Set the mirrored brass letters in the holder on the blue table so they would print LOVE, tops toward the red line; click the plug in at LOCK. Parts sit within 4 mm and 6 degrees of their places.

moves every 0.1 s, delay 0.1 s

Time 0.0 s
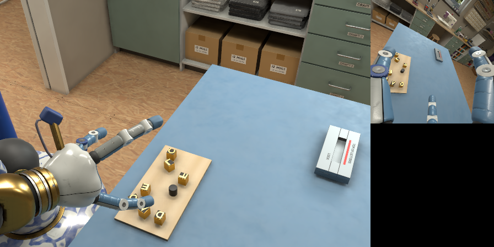C541 R478614365565529570575491434142t500418647i571541647m429541647e366597361

hold
B501502500
B502508499
B503516498
B505524496
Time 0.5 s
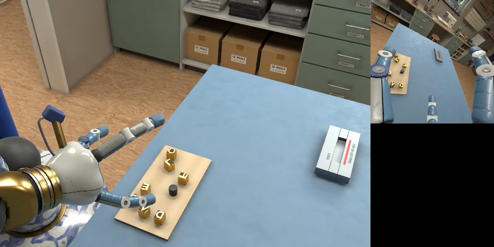C541 R479614367565529570574491434142t500418647i571541647m429541647e366597363

B508532495
B510539495
B511544494
B512550493
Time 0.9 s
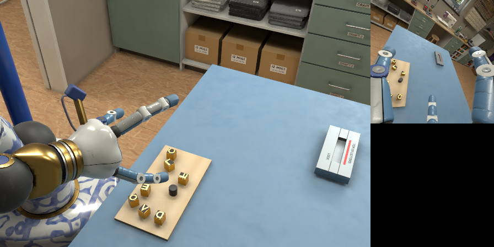C541 R485614383567529569573491433142t500418647i571541647m429541647e373597381

B513555492
B514559492
B515561492
B515563491
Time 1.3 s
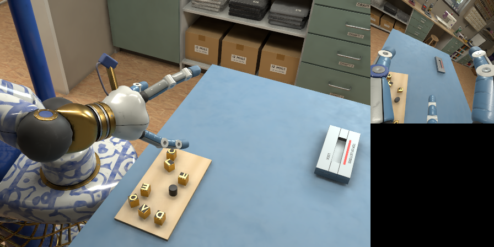C541 R494614401568529567572491431142t500418647i571541647m429541647e380597399

B515564491
B515564491
B515561491
B515559492
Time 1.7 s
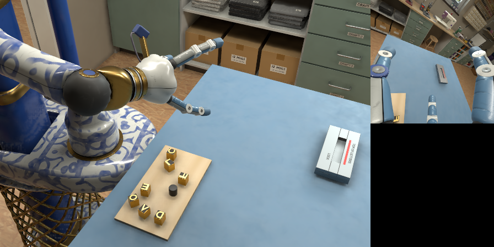C541 R506614428570529565570491429142t500418647i571541647m429541647e394597432

B513556492
B512551493
B511546494
B510539494
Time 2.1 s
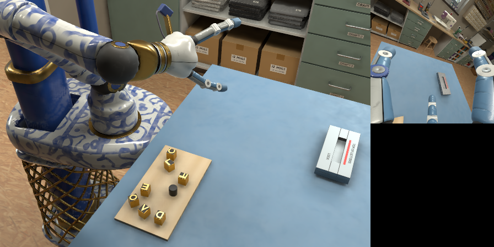C541 R515614445571529564568491427142t500418647i571541647m429541647e402597448

B508532495
B506525497
B504518498
B502510499
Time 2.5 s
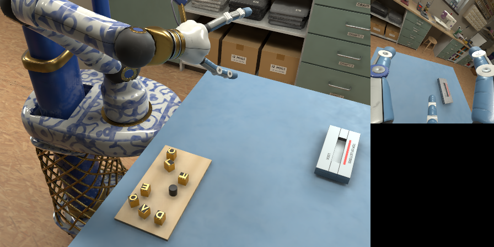C541 R521614456572529563567491427142t500418647i571541647m429541647e409597462

hold
hold
hold
hold
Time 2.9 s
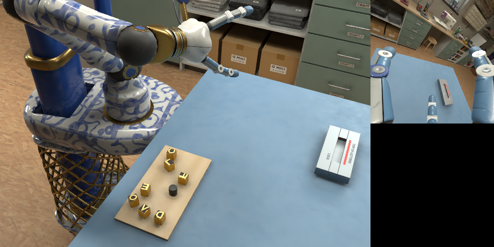C541 R522614457572529563567491427142t500418647i571541647m429541647e410597464

R495502495t500505500i495497500m505497500
R489504489498500501500t500511500i491495500m509495500
R483506483495500502500t500512500i490494500m510494500
R479509480492500503500t500510499i491495499m509495499
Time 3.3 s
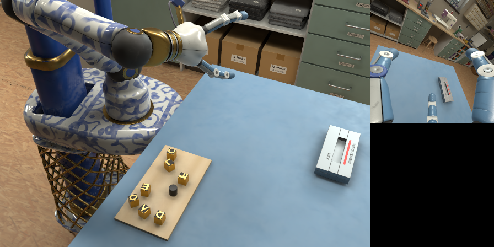C541 R519616454572531562567490427132t500426647i564537647m436537647e409597464

R476512477488501505500t500507500i491495500m509495500
R474514475484501507500t500505500i490495500m510495500
R474515476481500510500t500505500i490494500m510494500
R475516477478499511500t500506500i490494500m510494500
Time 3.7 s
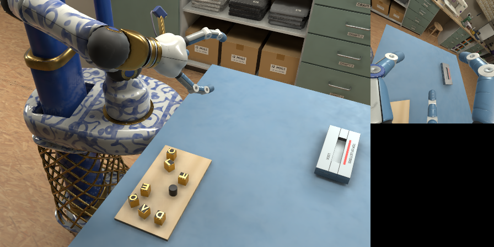C541 R506623441569552551568479430106t500436647i551530647m449530647e408596469

R476517478477499512500t500507500i490494500m510494500
R476518478476499513500t500508500i490494500m510494500
R477518479475498514500t500508500i490494500m510494500
R479518481475497514500t500509500i490494500m510494500
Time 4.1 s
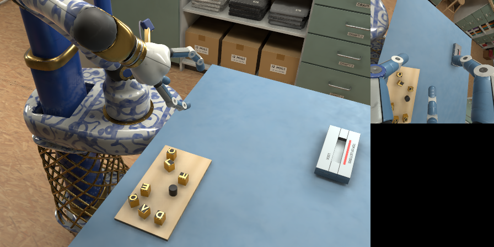C541 R497630432558575533573470439086t500444647i542524647m458524647e409593474

R480518482476498515500t500509500i490494500m510494500
R482518483477498516500t500509500i489494500m511494500
R484518484477498516500t500512500i489494500m511494500
R485517485478498517500t500512500i489494500m511494500
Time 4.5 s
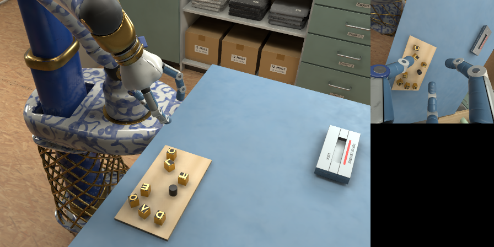C541 R487639423539592505582467453061t500454647i530517647m470517647e412588483

R484519485478497517500t500512500i495497500m505497500e508493519
R484522484478497517500t500512500i495497500m505497500e507494517
R484525482482496516500t500513500e509494512
R484528481486495513500t500504499i493496498m507496498
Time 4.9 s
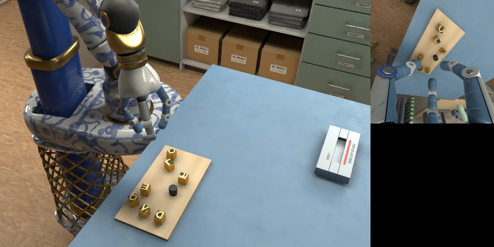C541 R479648415516596476591476467039t500469647i522513647m478513647e415585491

R486529481491495509500t500513494i481489490m520489490
R490526485495496505500t500502499i499499499m501499499
R495521489t500511497i491495495m509495495
R498516492499499501500t500495503i510506505m489506505
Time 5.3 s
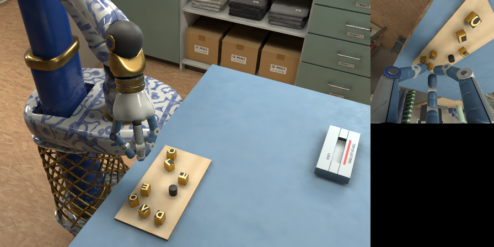C541 R474660407508594466595483475016t500479644i512507643m489507643e419583491

R500509496t500497502
Rm491505504
Rt500499501
hold
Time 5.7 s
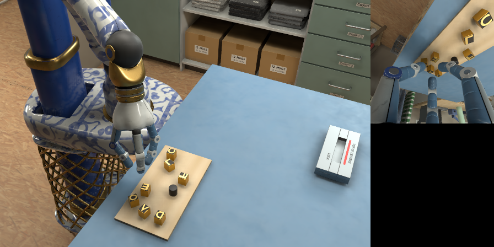C541 R473664406507594466596484476029t500476646i519511646m481511646e421582490

R500501499501500500500
R502506496506500501500
R505512493511499502500
R507516490515499504500
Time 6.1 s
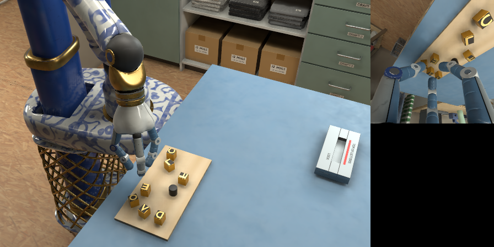C541 R474666404506596474596487475030t500477646i520512647m480512647e426582484

R506517490517500504500
R506516490516500504500
R505516492514499503500
R504514495508499502500
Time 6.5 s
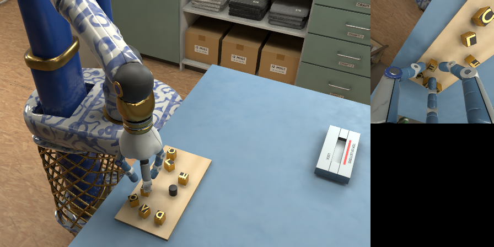C541 R477673401501600498597499474030t500477646i520512647m480512647e429588464

R502511499
R500508501
R500506500t500502500i498498500m502499500
R500503500t500505500i496497500m504498500
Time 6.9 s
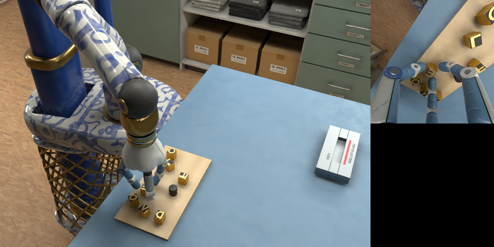C541 R477677401500600500597500474030t500477646i520512647m480512647e429589461

R500501500
R500500500t500505500i495498500m504497500
Rt500505500i495498500m504497500
Rt500499500i495497500m500499500
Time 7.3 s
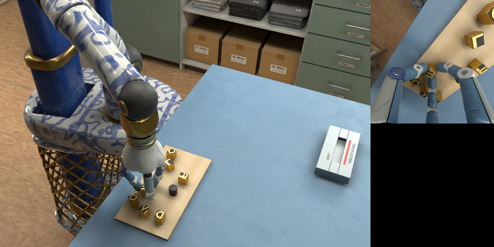C541 R477678401500600500597500474021t500482647i515509647m483510647e428590461

Rt500503499i496498498m504498498
Rt500506497i493495495m509495495
R500495500
R500489500
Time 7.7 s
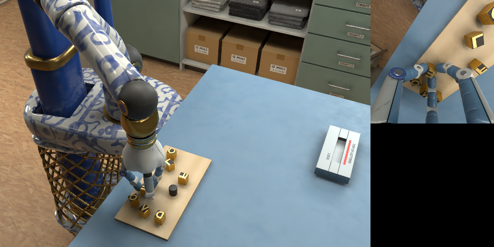C541 R477677401500600500597500474019t500482647i514508646m484509647e428590461

R500485500i494497497
R502484501500501500500
R515484505497507499500t500507497i492496496m509495496
R530484509494513497500t500508496m510495495
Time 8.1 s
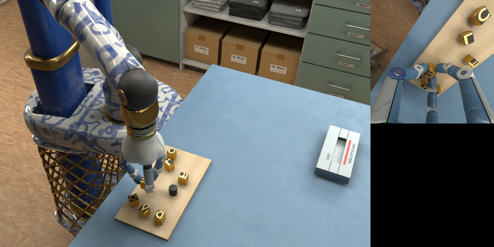C541 R478671401500600499596499472019t500482647i514508646m484509646e429588463

R544487515492518495500t500509496i490495495m511494495
R552491517492521493500t500508496i490494495
R556493518493523491500
R557494519494523489500
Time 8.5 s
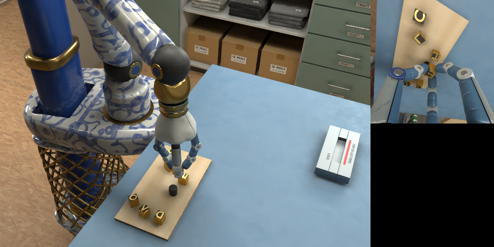C541 R498666407506599486584487447019t500483646i514508646m484509646e439582471

R556496519496522487500
R556497518498522486500
R556498517500522486500
R557499517502522486500
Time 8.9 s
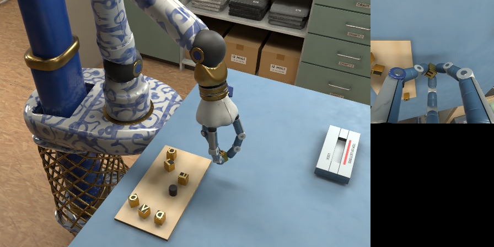C541 R523665415518596477557471423019t500483646i514508646m484509646e450579477

R557500517504521486500
R557500517506520487500
R557500517508521489500
R557501517510521492500
